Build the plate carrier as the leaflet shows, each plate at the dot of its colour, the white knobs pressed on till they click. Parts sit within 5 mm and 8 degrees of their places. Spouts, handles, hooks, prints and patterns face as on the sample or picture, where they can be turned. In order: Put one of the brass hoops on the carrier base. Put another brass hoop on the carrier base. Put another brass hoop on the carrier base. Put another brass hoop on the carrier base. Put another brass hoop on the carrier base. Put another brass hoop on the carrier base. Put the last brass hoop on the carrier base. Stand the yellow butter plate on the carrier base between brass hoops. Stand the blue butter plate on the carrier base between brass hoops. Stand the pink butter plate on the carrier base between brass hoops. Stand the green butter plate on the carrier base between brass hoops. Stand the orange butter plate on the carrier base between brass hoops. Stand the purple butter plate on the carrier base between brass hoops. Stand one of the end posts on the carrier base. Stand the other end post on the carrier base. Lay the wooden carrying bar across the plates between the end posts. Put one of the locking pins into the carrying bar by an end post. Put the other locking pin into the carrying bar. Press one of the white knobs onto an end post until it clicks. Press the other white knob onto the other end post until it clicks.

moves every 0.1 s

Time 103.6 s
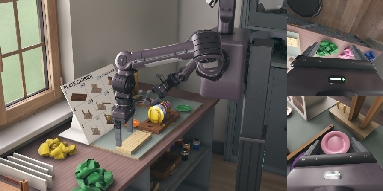C521 R506741834424558472466500594096e597644813 L482678589500600500468500405110e551585571

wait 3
R501499499500500500494
hold
hold
R501494499499500499500
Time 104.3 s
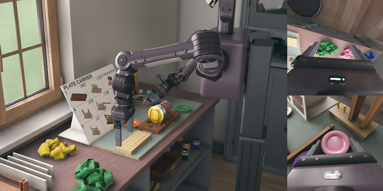C521 R506741834424558472466500594093e597643814 L482678590500600500468500405110e551585571

R501488497498501498500
R502481492494504497500
R504476486489507494500
R506474478483511489500
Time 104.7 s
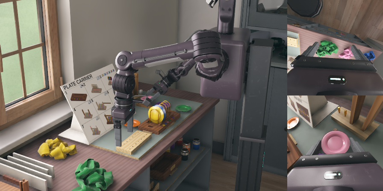C521 R507733830426561471474515595093e602636815 L482678590500600500468500405110e551585571

R507475471477514486500
R508476468475516484500
R508478467475517482500
R508478467475518482500
